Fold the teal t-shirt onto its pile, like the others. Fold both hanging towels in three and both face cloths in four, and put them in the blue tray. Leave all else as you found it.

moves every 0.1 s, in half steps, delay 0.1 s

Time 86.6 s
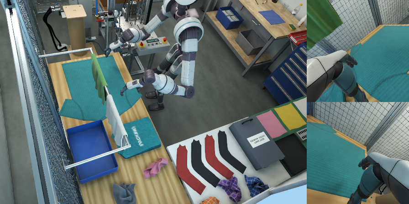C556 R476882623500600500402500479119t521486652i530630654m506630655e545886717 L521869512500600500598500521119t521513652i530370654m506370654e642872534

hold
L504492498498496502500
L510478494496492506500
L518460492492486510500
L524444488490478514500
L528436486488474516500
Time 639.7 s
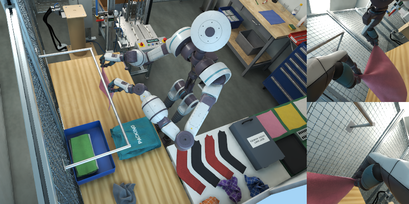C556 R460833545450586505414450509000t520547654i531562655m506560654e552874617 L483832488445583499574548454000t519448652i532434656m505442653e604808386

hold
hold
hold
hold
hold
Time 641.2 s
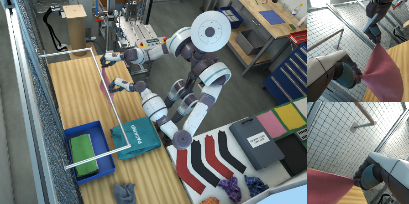C556 R462836546453588501412453499000t520548654i531561654m506558653e555873623 L485834489449586493581545463000t519448652i532435656m505442653e601811389

R508516508500474492500 L506514510496474492500
R506516506500474492500 L506516508498474492500
R502516506500476492500 L504516508498474492500e462510532
R502518506500476490500 L500516508496474492500
R498518504500476490500 L498518504496474492500
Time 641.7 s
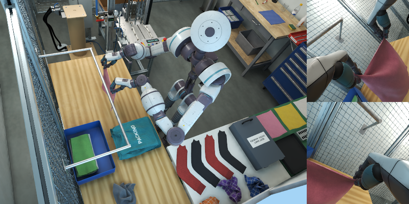C556 R464840547460591492411460479000t520549653i531561654m506558652e560868635 L487838491458589481590539483000t519449652i532435656m505442653e592816397

R496524500500478490500e504476540 L494524502498474490500
R490530498502480490500 L488528500500474490500
R484532496502480490500 L484532498500476490500
R478538494504480490500 L478538494500476490500
R476536492504482490500 L474536492500476490500
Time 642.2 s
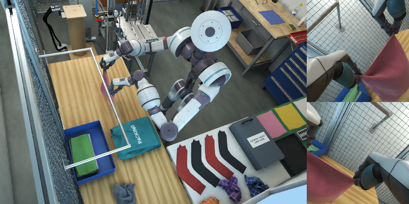C556 R462847547471595487414468461000t520550653i531561654m506558652e559862644 L485845491471592473595531504000t519448652i532435656m505442653e583820407

R472534490504488490500 L470534490500484490500e478506524
R468534488504492490500 L470536488500494490500e486500512
R466534484504494492500 L466534486500500490500e492500508
R464530484504496492500 L464530484502500492500e494502508
R464528486504496492500 L464528484502500492500
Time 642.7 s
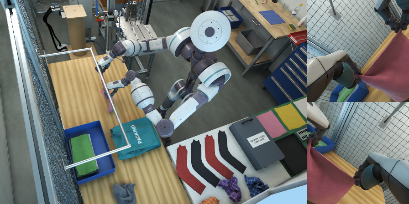C556 R455857544480597489416478451000t520550653i531561654m506558653e552859644 L478855488483594470596522515000t519448652i532435656m505442653e578823413

R464530488504498492500 L466530486502502492500
R464530488504498494500 L464530486502500494500
R464530486502500496500 L464530486502500494500
R464530486502500496500 L466532486502498494500
R466532486504500494500 L466532486502498496500
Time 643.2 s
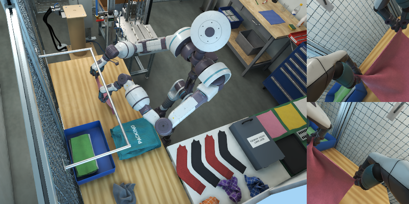C556 R446865540487599492416485448000t520550653i531561654m506558653e544858638 L469863484491595472598514516000t519449652i532435656m505442653e576824416

R466532486 L466532486502498496500e492500512
R466532488502500496500 L466532486502500496500e490498512
R464530488502500496500 L466530486e490500512
R466530488 L466534486500500498500
R466530486 L466532486
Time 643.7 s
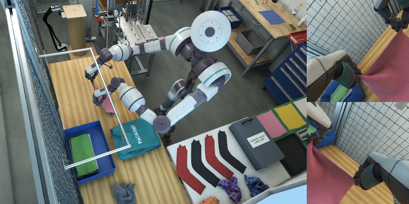C556 R437873537492600495415491448000t520550653i531561654m506558653e539858630 L460871480495596473598510518000t519449652i532435656m505442653e573824420

R466530488 L468530486500500500500
R472524490502500500500 L474526488
R482518492 L482518492500500500500
R490508496 L490508496
hold
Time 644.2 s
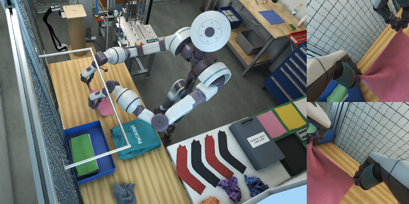C556 R429880533493600496415492448000t520550653i531561654m506558653e535859624 L452879477497596473598508518000t519449652i532435656m505442653e571825424

hold
hold
hold
hold
R508502502498500502500 L508502502500500502500
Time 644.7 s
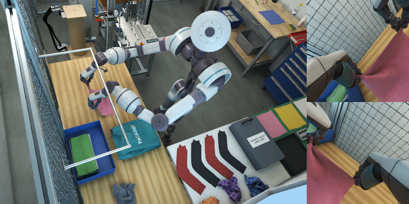C556 R429881533493600496415492448000t520550653i531561654m506558653e535859624 L452879477496596473598509518000t519449652i532435656m505442653e571826424

R518502506496500506500 L520504506500502506500
R528506512494500510500 L532508510498502510500
R536510512492500512500 L538510512498502512500
R538516514492498512500 L540516512498504512500e530518476
R536518514492498512500 L540520512496504514500e530518478
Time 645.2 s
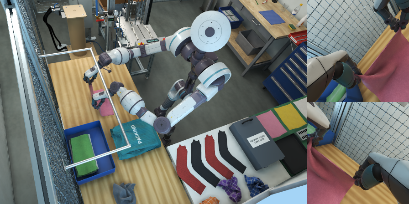C556 R435883535486599491416483449000t520550653i531561654m506558653e543862629 L458881479489595472597516516000t519448652i532435656m505442653e576829421

R534520512492500512500 L538520510496504514500
R534524512492500512500 L538524512498504512500
R534528512492500512500 L536528512498504512500
R532528512494500512500 L534528512498504514500
R530530512492500514500 L534530510496504514500
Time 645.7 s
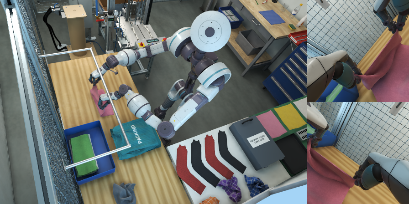C556 R444888539475595484419470450000t519550653i531560654m506558653e558867636 L467886483476592470595529512000t519448652i532435656m505442653e584835416

R528530512492500514500 L532530510496504514500e530522492
R528534512492500512500 L532532510498502512500e528522494
R526530512494500512500 L530530510498502512500e528524494
R528536510494500510500 L532536510498504512500e530528496
R526534510492500512500 L530534510496504512500e530526498
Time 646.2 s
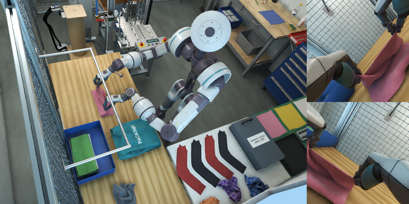C556 R451896542464591478423458452000t519550653i531560654m506558653e574872640 L475894485464588469591540508000t519448652i532435656m505442653e592842415

R524534510492500512500 L528534508496504512500e530524500
R524538510494500512500 L526538508498504512500e528526502
R522538508494500510500 L524540508498502510500e526526502
R518538508496500508500 L520536506498502510500e522522506
R512530506496500506500 L514530504498502508500
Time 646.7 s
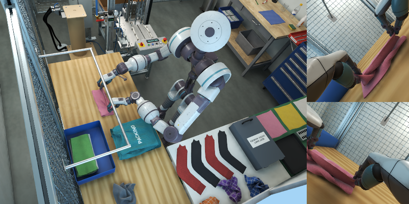C556 R457905544456585472428448455000t519550653i531560654m506558653e588875640 L482903488454583468587550505000t519448652i532435656m505442653e599849415

R510524504 L510524504
R506514502498500502500 L506514502500500502500
hold
hold
hold
